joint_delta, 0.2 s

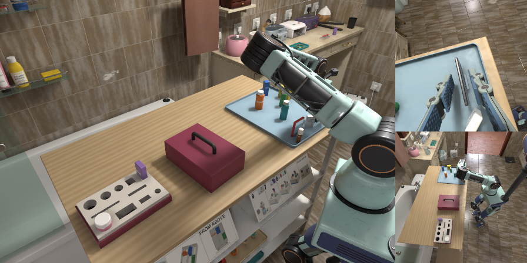R joints 7 67 -73 112 -105 -35 -3, 222 -523 73, -17 -49 -85, -94 33 0, 32. Torso joints 384. Base. Camera 126 610 706, 44 -67 -60, -85 -53 -3

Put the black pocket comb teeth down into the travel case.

R504503509500508506495500
